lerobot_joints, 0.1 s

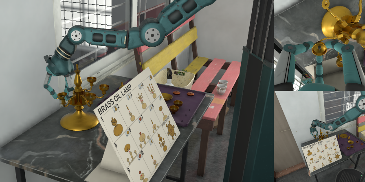R joints 8 42 53 8 -57 164, 657 -80 169, -2 -4 -100, -100 -8 3, 36, tips 0 -26 152, 22 13 152, -23 14 151. Torso joints 732. Base. Camera 594 1164 718, -16 -90 -40, -99 17 3
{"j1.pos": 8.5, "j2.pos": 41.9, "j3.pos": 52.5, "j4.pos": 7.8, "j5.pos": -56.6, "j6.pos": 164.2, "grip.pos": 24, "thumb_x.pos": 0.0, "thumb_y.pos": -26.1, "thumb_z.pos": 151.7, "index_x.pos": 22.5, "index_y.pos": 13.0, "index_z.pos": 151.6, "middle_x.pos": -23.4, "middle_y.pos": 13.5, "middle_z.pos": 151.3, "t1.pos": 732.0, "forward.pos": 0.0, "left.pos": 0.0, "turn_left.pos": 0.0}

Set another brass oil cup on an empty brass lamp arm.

{"j1.pos": 8.5, "j2.pos": 42.0, "j3.pos": 51.5, "j4.pos": 7.9, "j5.pos": -55.7, "j6.pos": 164.0, "grip.pos": 14, "thumb_x.pos": 0.0, "thumb_y.pos": -18.3, "thumb_z.pos": 148.8, "index_x.pos": 15.4, "index_y.pos": 6.9, "index_z.pos": 148.7, "middle_x.pos": -16.4, "middle_y.pos": 5.5, "middle_z.pos": 148.1, "t1.pos": 732.0, "forward.pos": 0.0, "left.pos": 0.0, "turn_left.pos": 0.0}
